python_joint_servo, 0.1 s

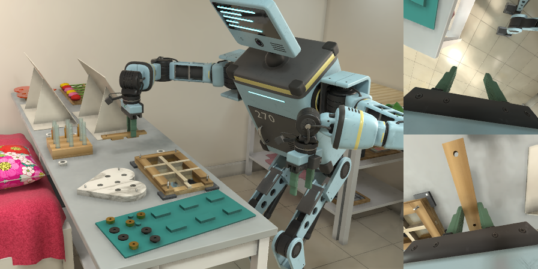R joints 117 68 -80 104 -92 95 -129, 497 -395 80, 0 -1 -100, -26 -96 1, 31. L joints 118 77 -80 132 92 -94 -35, 385 335 87, 0 0 -100, -100 1 0, 62. Torso joints 304. Base. Camera 1507 1114 727, -63 -69 -34, -75 67 3
right.servo_j([2.036, 1.187, -1.388, 1.823, -1.603, 1.653, -2.245])
right.gripper.move(0.031)
left.servo_j([2.057, 1.341, -1.397, 2.303, 1.606, -1.639, -0.617])
left.gripper.move(0.062)
torso.move(0.304)
base.move(0.000, 0.000, 0.000)

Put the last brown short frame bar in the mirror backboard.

right.servo_j([2.080, 1.094, -1.413, 1.864, -1.584, 1.671, -2.110])
right.gripper.move(0.000)
left.servo_j([2.060, 1.341, -1.394, 2.303, 1.609, -1.642, -0.616])
left.gripper.move(0.061)
torso.move(0.302)
